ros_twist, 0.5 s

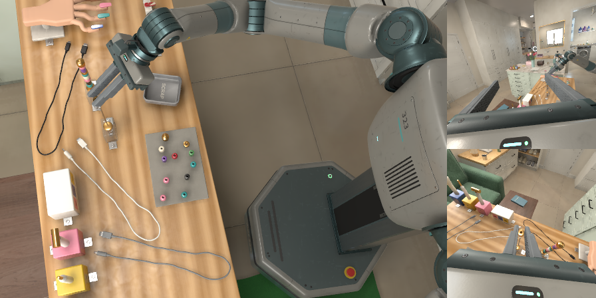R 758 -280 1061, 68 26 -69, 37 -93 0, 17. L 633 274 1283, 60 -80 -7, -80 -60 0, 128. Base. Camera 602 218 2115, -12 -30 -95, -99 13 9

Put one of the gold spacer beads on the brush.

right_twist: {linear: {x: 0.000, y: -0.004, z: -0.060}, angular: {x: 0.00, y: 0.00, z: 0.00}}
right_gripper: {position: 0.000}
left_twist: {linear: {x: 0.000, y: 0.000, z: 0.000}, angular: {x: 0.00, y: 0.00, z: 0.00}}
left_gripper: {position: 0.128}
cmd_vel: {linear: {x: 0.000, y: 0.000}, angular: {z: 0.000}}
